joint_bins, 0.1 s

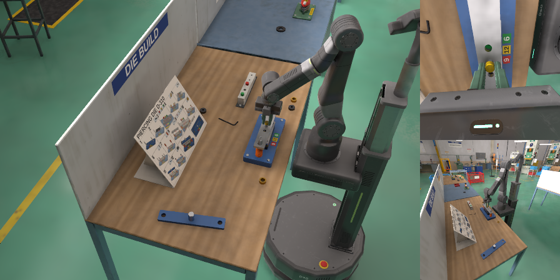R joints -18 9 122 0 49 -72, 323 17 131, 0 0 -100, -100 0 0, 17. Torso joints 475. Base. Camera 82 1444 1493, 24 -65 -72, -95 -32 -2

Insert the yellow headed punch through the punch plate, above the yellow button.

128 130 129 128 125 128 0 128 128 128 128
